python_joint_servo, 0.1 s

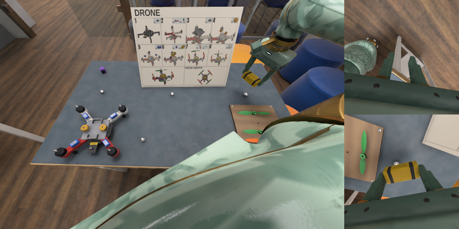R joints 104 105 -89 122 130 -116 -35, 313 -495 110, 1 -1 -100, 100 1 1, 69. L joints 75 82 -56 94 130 -124 -34, 437 519 121, 0 0 -100, 100 3 0, 31. Torso joints 278. Base. Head -29 60. Camera 149 -32 435, 44 -24 -87, -48 -88 0
right.servo_j([1.808, 1.836, -1.545, 2.137, 2.267, -2.023, -0.603])
right.gripper.move(0.069)
left.servo_j([1.314, 1.424, -0.976, 1.647, 2.273, -2.160, -0.587])
left.gripper.move(0.031)
torso.move(0.278)
base.move(0.000, 0.000, 0.000)
head.move(-0.498, 1.050)

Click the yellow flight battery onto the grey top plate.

right.servo_j([1.784, 1.750, -1.521, 2.250, 2.292, -2.018, -0.369])
right.gripper.move(0.058)
left.servo_j([1.313, 1.424, -0.976, 1.646, 2.272, -2.158, -0.589])
head.move(-0.496, 1.049)
